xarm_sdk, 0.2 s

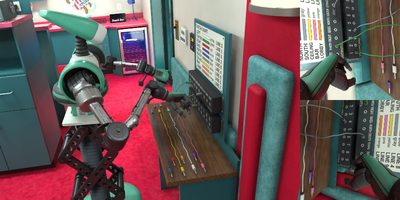R 495 -202 1017, 46 -57 -69, 78 63 0, 12, tips 15 28 124, 15 66 125, 6 43 75, -10 41 66, -22 40 59. L 489 245 1011, 47 56 -69, -78 63 -2, 12, tips 15 -27 124, 15 -66 125, 7 -43 74, -10 -40 66, -22 -39 59. Base. Camera 216 -1347 1638, 8 91 -41, 99 -13 -8
right.set_servo_cartesian([495.2, -202.5, 1017.3, 179.7, 46.7, 128.6])
right.set_gripper_position(105)
right.move_thumb(15.2, 27.7, 124.3)
right.move_index(15.0, 65.7, 125.2)
right.move_middle(5.9, 43.4, 74.6)
right.move_ring(-9.8, 40.7, 66.3)
right.move_little(-21.7, 39.5, 59.0)
left.set_servo_cartesian([489.3, 244.9, 1011.1, -178.4, 46.7, -127.6])
left.set_gripper_position(106)
left.move_thumb(14.9, -27.5, 124.2)
left.move_index(15.2, -65.5, 125.1)
left.move_middle(6.6, -43.4, 74.0)
left.move_ring(-10.1, -39.9, 65.8)
left.move_little(-21.6, -39.3, 59.2)
base.move(0.0, 0.0, 0.0)

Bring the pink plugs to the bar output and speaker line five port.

right.set_servo_cartesian([493.4, -251.4, 998.1, 180.4, 46.2, 121.1])
right.set_gripper_position(107)
right.move_thumb(15.6, 27.2, 124.3)
right.move_index(14.7, 65.4, 125.1)
right.move_middle(5.7, 43.5, 74.8)
right.move_ring(-9.8, 40.7, 65.9)
right.move_little(-21.5, 39.5, 58.7)
left.set_servo_cartesian([492.4, 255.6, 987.3, -179.3, 46.2, -118.5])
left.set_gripper_position(108)
left.move_thumb(14.8, -27.6, 124.2)
left.move_index(15.1, -65.5, 124.9)
left.move_middle(6.6, -43.5, 73.4)
left.move_ring(-10.1, -39.8, 65.8)
left.move_little(-21.4, -39.3, 58.9)
base.move(0.2, 0.0, 0.0)
